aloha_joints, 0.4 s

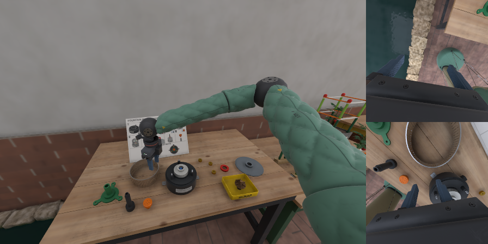R joints 106 26 -111 113 -81 72 23, 661 20 163, -1 0 -100, 86 -51 -1, 46. L joints 114 106 -88 134 103 -113 30, 387 578 342, 0 0 -100, 0 -100 0, 110. Torso joints 630. Base. Camera 150 -15 641, 88 -19 -44, -21 -98 0
[1.994, 1.850, -1.536, 2.334, 1.797, -1.966, 0.526, 1.00, 1.854, 0.458, -1.943, 1.966, -1.421, 1.249, 0.395, 0.42, 0.630, 0.000, 0.000, 0.000]

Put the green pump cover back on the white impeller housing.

[1.994, 1.850, -1.535, 2.336, 1.797, -1.966, 0.528, 1.00, 1.816, 0.275, -1.911, 1.856, -1.420, 1.239, 0.485, 0.42, 0.630, 0.000, 0.000, 0.000]
